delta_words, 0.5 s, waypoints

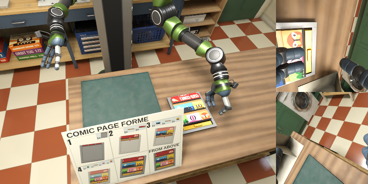R -363 576 520, -20 56 -81, -68 51 52, 126, tips 0 -75 146, 12 74 147, -12 74 147. L 379 670 364, 5 87 -49, 19 -49 -85, 51, tips 0 35 132, 12 -34 134, -12 -34 133. Base. Camera 794, 3 83 56, 100 -4 0

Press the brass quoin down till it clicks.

R right 1 down 1 near 2 ccw 1 L right 23 up 28 away 9 tipnear 9 cw 1 tipleft 3 open 1t500500500i500500500m500500500 B500501500
